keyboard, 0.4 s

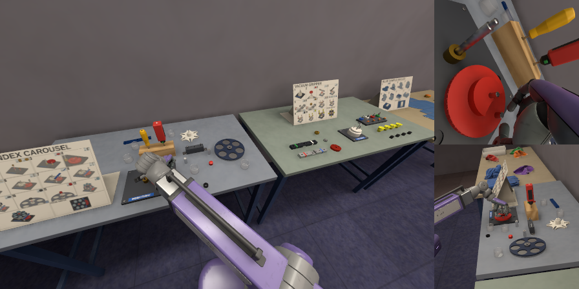R -232 602 459, 37 93 8, -38 7 92, 8, tips 18 29 104, 18 67 105, 7 36 86, -9 31 77, -18 32 69. Base. Camera 644, 0 67 74, 100 0 0

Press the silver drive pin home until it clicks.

> a5 f6 s2 x1 thumb 0 1 0 index -1 -1 0
